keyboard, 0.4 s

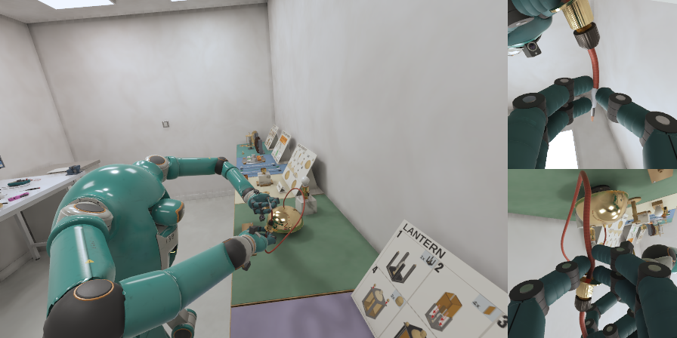R -3 442 664, 36 36 86, -90 -12 43, 1, tips 0 -11 147, 12 7 148, -12 7 147. L 17 352 682, 30 -22 -93, 94 -8 32, 2, tips 0 12 145, 12 -7 147, -12 -7 146. Base. Camera 643, -3 30 95, 100 10 0

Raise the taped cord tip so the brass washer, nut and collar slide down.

R> z9 thumb 0 -12 2 index 0 13 1 middle 0 13 2 L> x2
